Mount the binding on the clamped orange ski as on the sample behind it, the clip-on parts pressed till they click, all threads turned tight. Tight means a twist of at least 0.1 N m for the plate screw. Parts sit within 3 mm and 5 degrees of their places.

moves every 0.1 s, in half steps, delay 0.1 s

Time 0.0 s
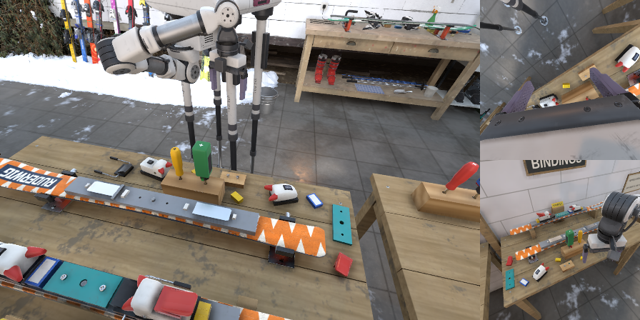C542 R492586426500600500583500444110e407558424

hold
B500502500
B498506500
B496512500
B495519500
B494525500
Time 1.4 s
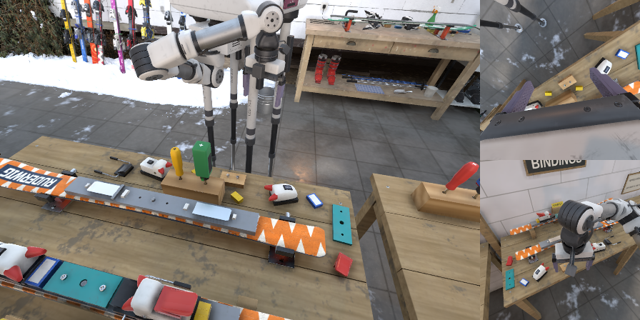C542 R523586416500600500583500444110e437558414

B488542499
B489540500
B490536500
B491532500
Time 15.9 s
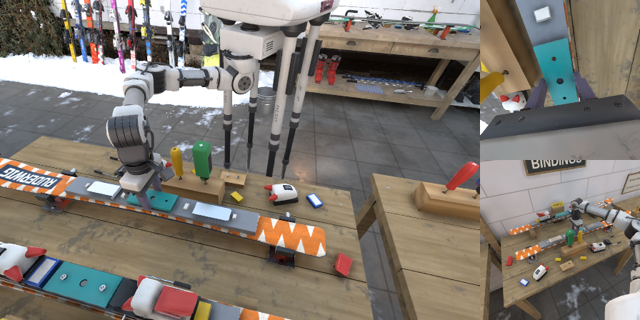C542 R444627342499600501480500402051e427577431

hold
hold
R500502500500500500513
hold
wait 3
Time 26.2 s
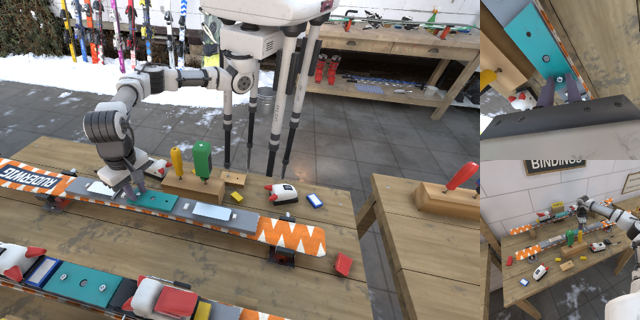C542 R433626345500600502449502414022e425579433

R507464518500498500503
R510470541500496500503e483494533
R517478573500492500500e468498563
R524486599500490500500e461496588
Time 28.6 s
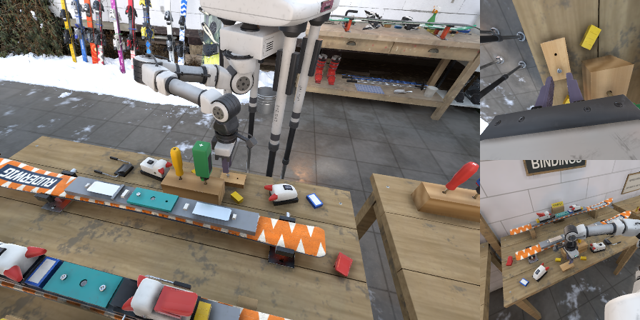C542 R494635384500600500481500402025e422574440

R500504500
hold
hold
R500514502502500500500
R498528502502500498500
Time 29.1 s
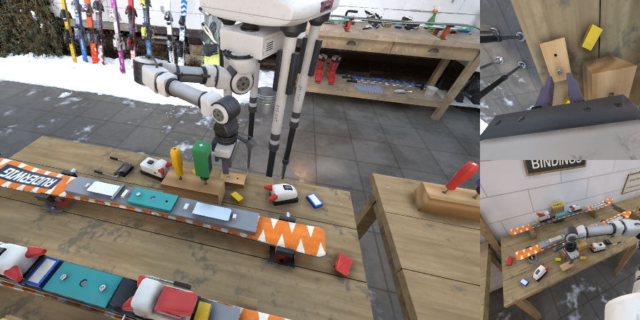C542 R494636384501600500481500402025e422575440

R498536502502500498500
R498532500500500498475
R500522500500500500500
R502512500
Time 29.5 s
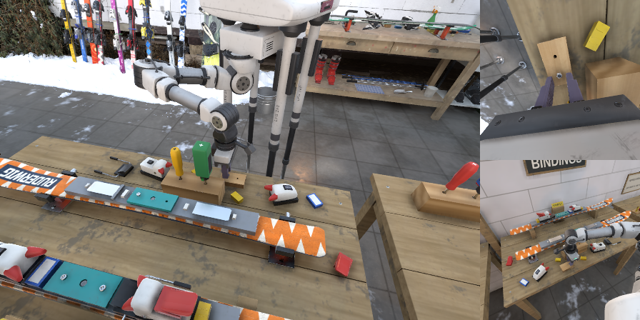C542 R494642384501600501481502402025e422578439

hold
hold
hold
hold
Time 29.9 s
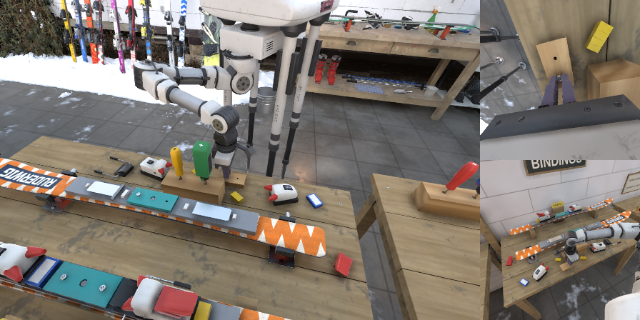C542 R494644384501600501481501402009e422578439

hold
R498486500
R498468500
R500436500
R502410500
R500386500
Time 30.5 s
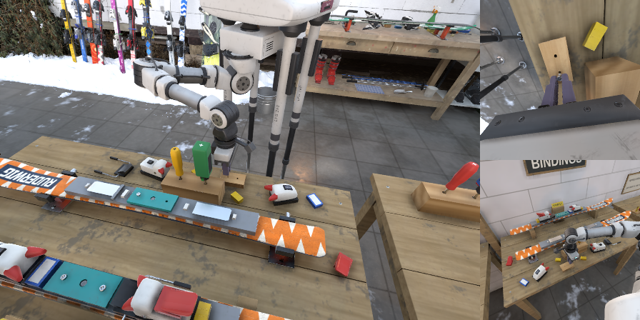C542 R494638384501600501481501402009e422575440

R500374500
R500370500
R498370500
R493376494
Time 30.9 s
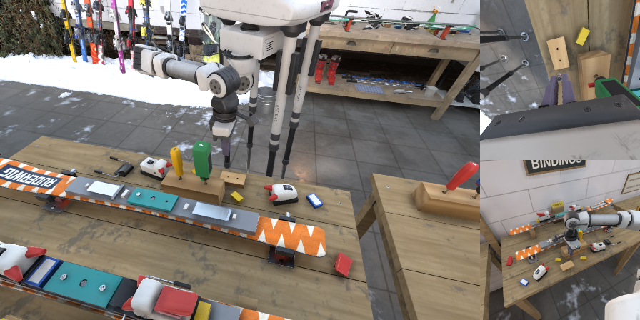C542 R494617384501600501481501402009e424564442

R485386485
R463410462
R441436439
R423462419
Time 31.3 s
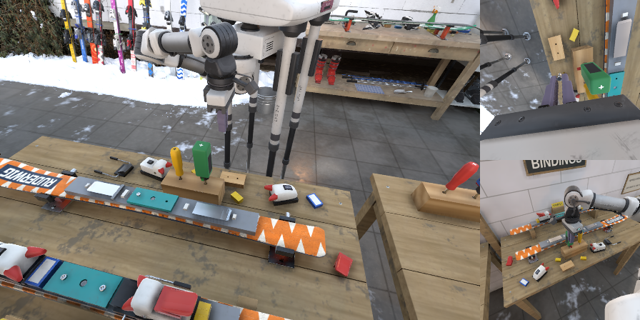C542 R492593382501600501481501402009e428555442

R412476410
R409482405497500504500
R407482405
R409482405
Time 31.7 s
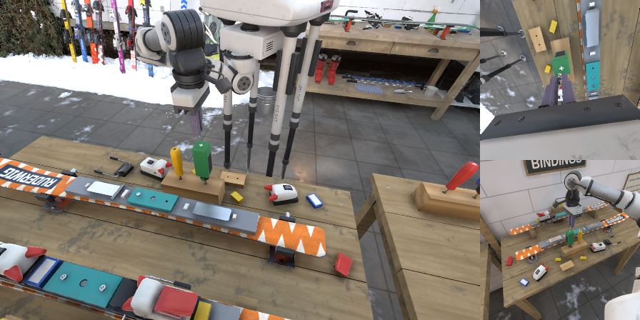C542 R475584363501600501482502402009e431556436

R412488410
R428510426
R444532443497500504500
R467556464
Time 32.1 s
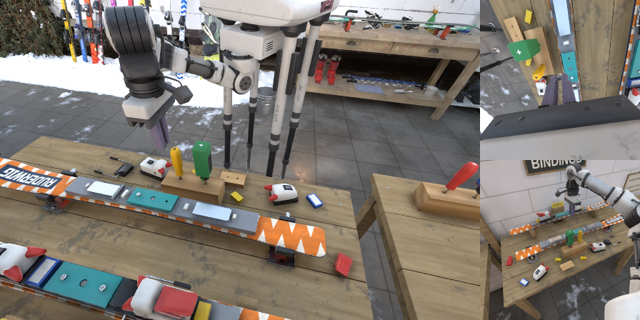C542 R458582345501600501482501402009e438557427

R483568482
R495576495
R498576500
R500576500
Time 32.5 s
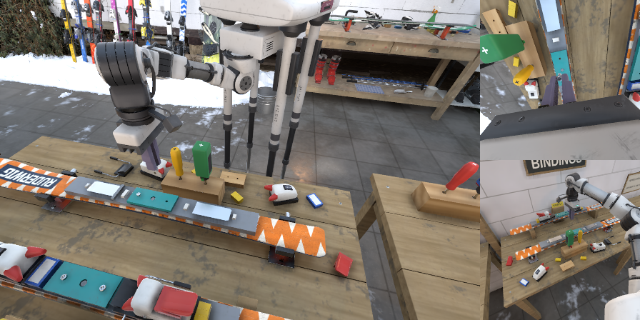C542 R454594341500600500482500402009e436563425

R500574498
R500574500
R500572500
R500560500
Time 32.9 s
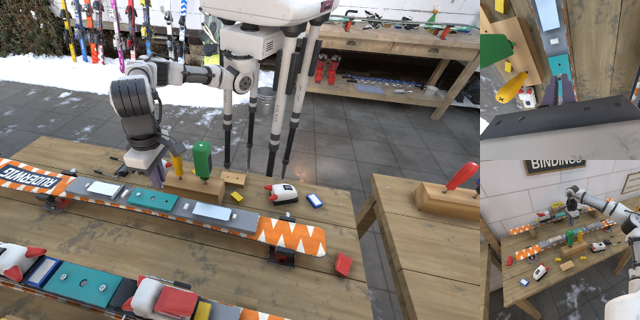C542 R454609340500600500482500402009e432570426

R500542500
R500524500
R500512500
hold
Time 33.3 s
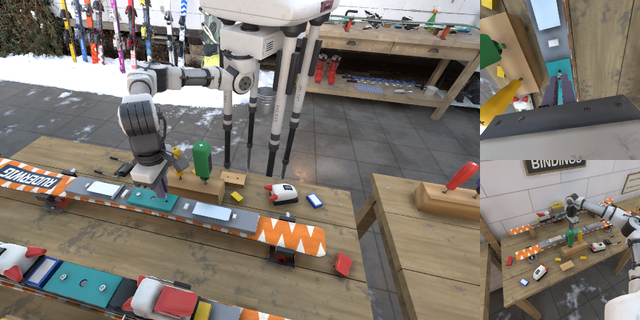C542 R454619341500600500482500402009e430575427

hold
R500500500
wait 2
R500506500507500495500
R500512500512500492500
R500516500510500492500
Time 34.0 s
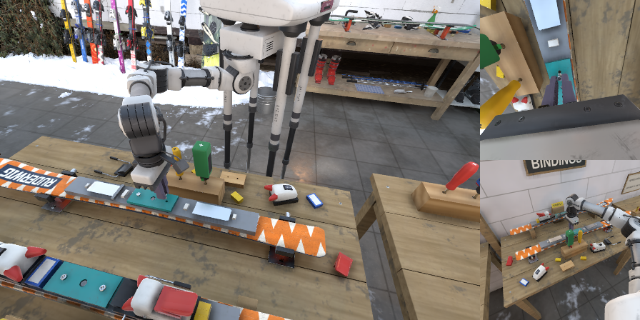C542 R454619340501600501482501402009e430575427

R500512500
R500512502
R500514500
R500516500
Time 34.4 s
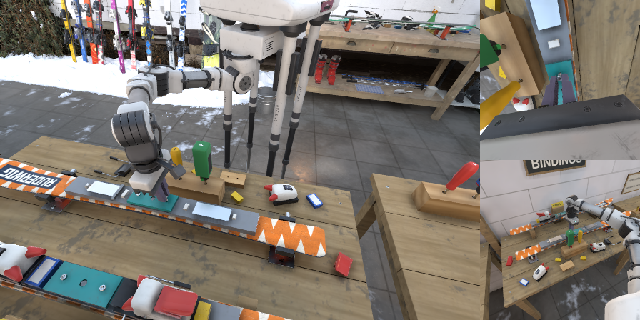C542 R454622341504600505482506402009e431577425

R500514500
R500512500
R500510500
R500506500
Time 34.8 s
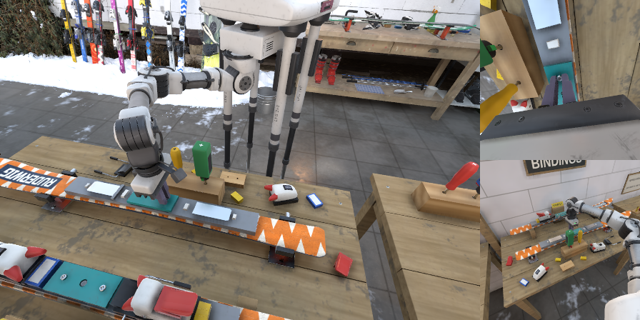C542 R454625341504600505482506402009e430578425

hold
hold
R500504500500500500513
hold
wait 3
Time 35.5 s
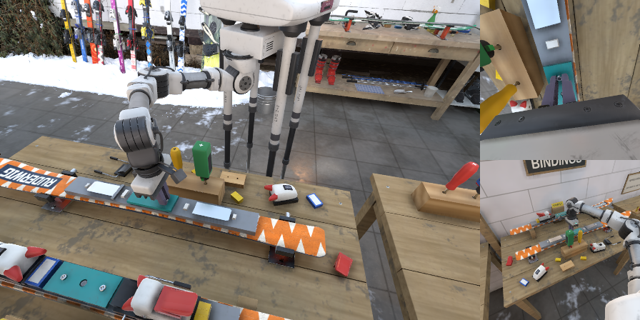C542 R454625341504600505482506402015e430579425

hold
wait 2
R500488498
R500468498
R502432500
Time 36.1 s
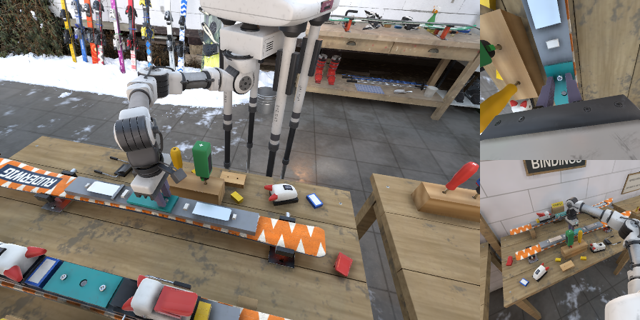C542 R454624340504600505482506402022e430579425

R502404502500504500540
R507382508500512500540
R514380513500524502540
R524398521500542502540
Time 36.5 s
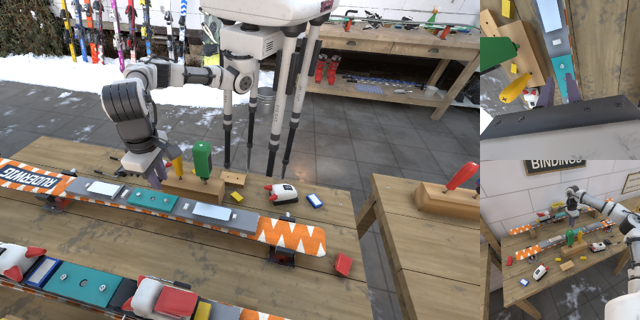C542 R454605341504600505476506403022e433570425

R533426527500558502540
R538456532498568502533
R538476534498572502500
R538486534500574502500
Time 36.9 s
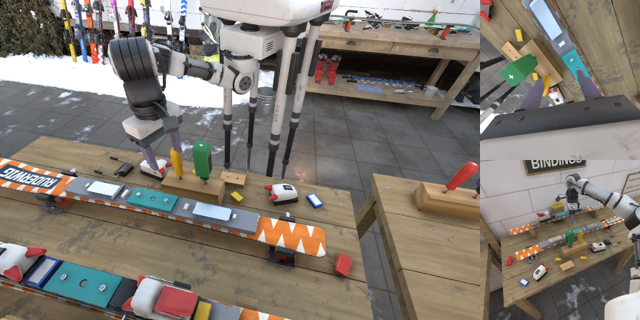C542 R460592346504600502445504417064e435560428

R540486535500574502500
R540486535500572502500
R540486535500572502500
R537490536502572502500e497488516
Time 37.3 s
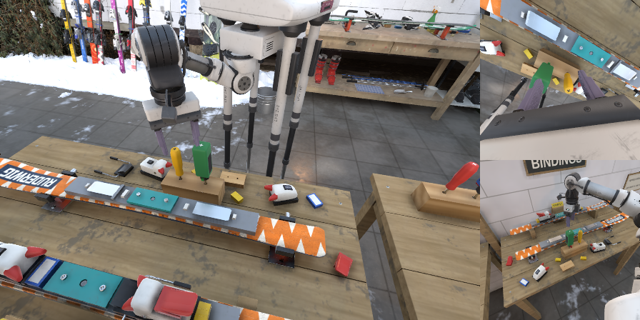C542 R468589354503600500411502454068e433554435

R540492535502572502500e496496511
R536500532502568500500e491510504
R531508529502560500500e493506505
R520518521502540500500e493508505
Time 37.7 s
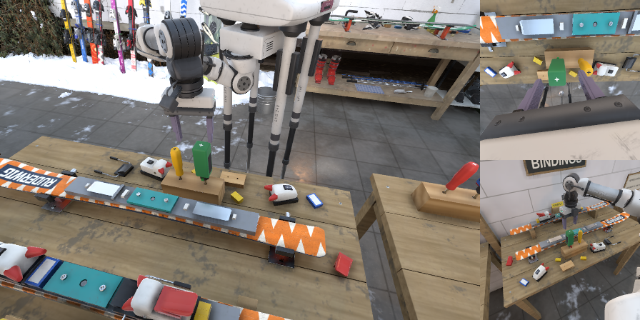C542 R476587361501600499400501507068e433552438

R510522510502522500500
R504520503500508500500
R502512500
hold
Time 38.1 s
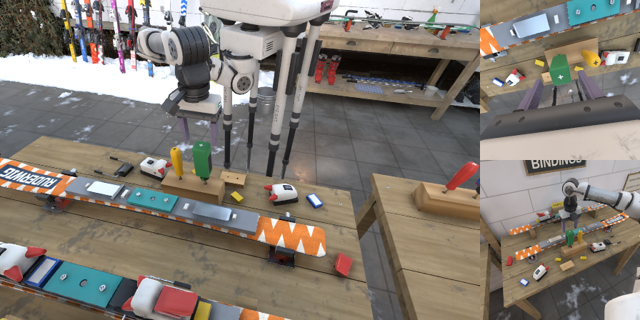C542 R478591364500600500402500521068e431553439

hold
hold
R500514502
R500528502
R500552502
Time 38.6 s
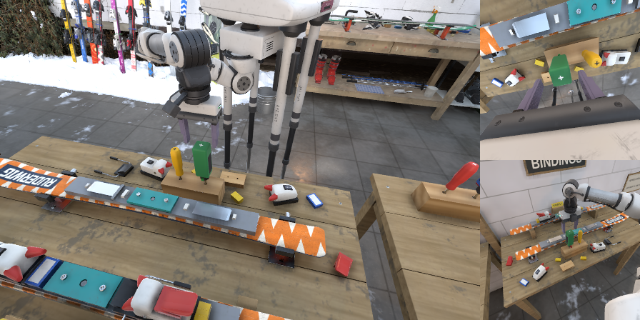C542 R478593364500600500402500521068e431554439

R500568500500498500500
R500576500
R500572500
R500556500
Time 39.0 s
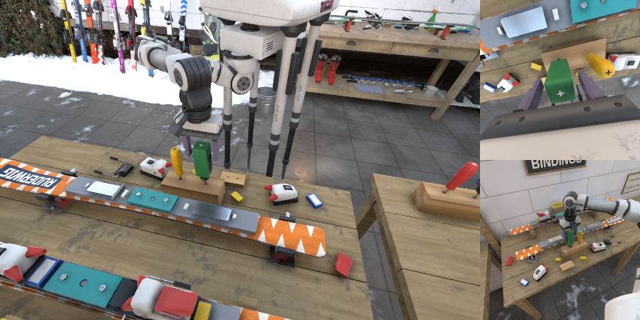C542 R478604364500600500402500520068e428559439

R500540500498500500460
R500520500498500502460
R500510500500500500460
R500504500
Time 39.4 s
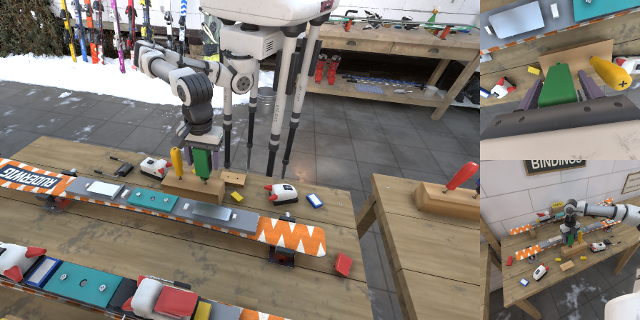C542 R478613364500600499402500520068e427562439

R500502500500500500460
R500500500500500500460
R500500500500500500460
R500500500500500500490
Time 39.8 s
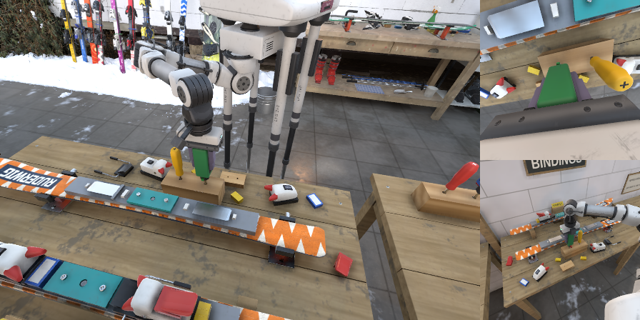C542 R478614364500600499402500520042e427563439

R500500500500500500490
R500500500500500500490
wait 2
R500484500
R500466500
R500432500
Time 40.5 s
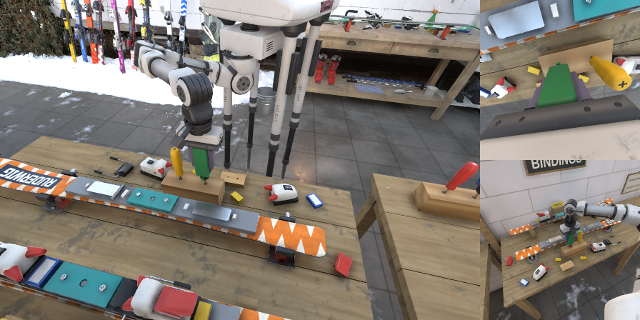C542 R478612364500600499402500520042e427562439

R500402500
R493382496
R481380492
R455402482
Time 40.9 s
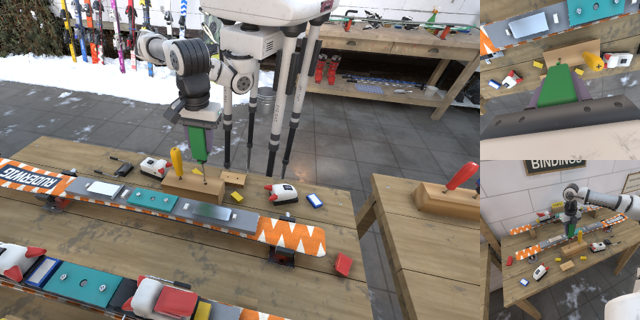C542 R477593363500600499402500520042e430555440

R427430470
R398462458502502500500
R384482451
R380496450
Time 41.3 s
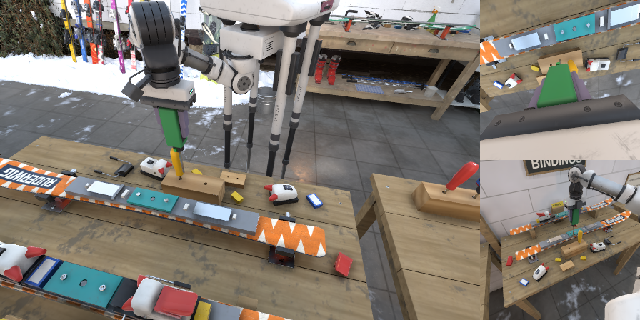C542 R465581358500600500402500520042e433551438

R382502451
R396510458
R417516466
R445522478500500502500
